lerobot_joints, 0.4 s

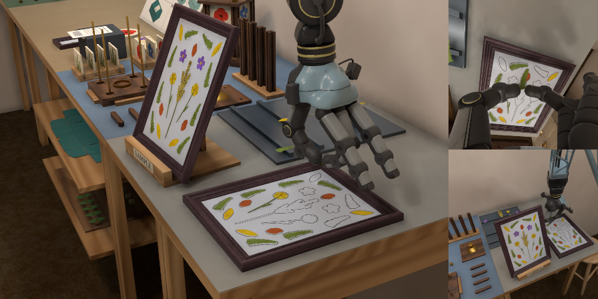R joints 1 49 -15 101 12 29 51, 728 -168 62, 3 -10 -99, 31 -94 11, 7, tips 0 -17 158, 30 117 163, 0 13 159, -30 117 163. Torso joints 618. Camera 252 -1013 560, 30 85 -44, 93 -36 -4
{"j1.pos": 1.0, "j2.pos": 49.1, "j3.pos": -14.7, "j4.pos": 100.9, "j5.pos": 11.8, "j6.pos": 28.7, "j7.pos": 50.9, "grip.pos": 4, "thumb_x.pos": 0.0, "thumb_y.pos": -17.0, "thumb_z.pos": 158.0, "index_x.pos": 30.3, "index_y.pos": 117.4, "index_z.pos": 162.9, "middle_x.pos": 0.0, "middle_y.pos": 12.9, "middle_z.pos": 159.5, "ring_x.pos": -30.3, "ring_y.pos": 117.4, "ring_z.pos": 162.9, "t1.pos": 618.1}

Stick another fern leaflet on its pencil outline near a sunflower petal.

{"j1.pos": 9.7, "j2.pos": 49.7, "j3.pos": -12.4, "j4.pos": 101.8, "j5.pos": 10.3, "j6.pos": 26.0, "j7.pos": 41.6, "grip.pos": 3, "thumb_x.pos": 0.0, "thumb_y.pos": -16.3, "thumb_z.pos": 157.8, "index_x.pos": 30.3, "index_y.pos": 117.6, "index_z.pos": 162.2, "middle_x.pos": 0.0, "middle_y.pos": 12.2, "middle_z.pos": 158.9, "ring_x.pos": -30.3, "ring_y.pos": 117.8, "ring_z.pos": 162.4, "t1.pos": 618.1}
